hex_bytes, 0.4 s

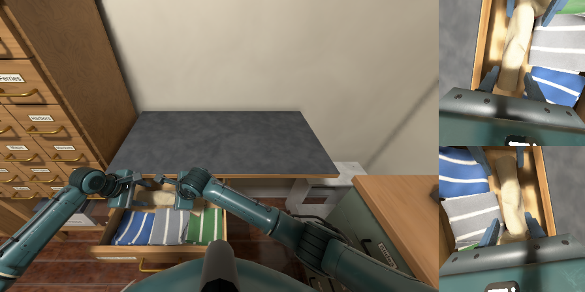R -146 545 343, -43 84 34, 0 -38 93, 54. L -261 546 350, 34 87 36, -1 39 -92, 54. Base. Head 0 42. Camera 1380, 0 67 74, 100 0 0

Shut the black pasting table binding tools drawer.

8037E36998107BE80883581A80E6BC7D98007F181F800800800800800
